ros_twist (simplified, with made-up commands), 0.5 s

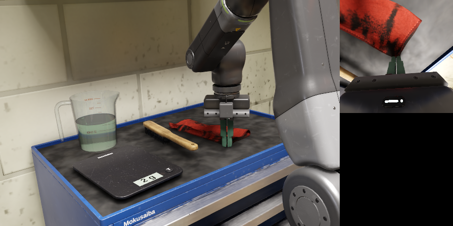R 466 -102 14, 0 0 -100, -62 -78 0, 3. Camera -206 386 343, 86 -42 -28, -45 -89 -6

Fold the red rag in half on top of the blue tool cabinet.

twist: {linear: {x: -0.001, y: -0.004, z: 0.013}, angular: {x: 0.00, y: 0.00, z: 0.00}}
gripper: {position: 0.008}
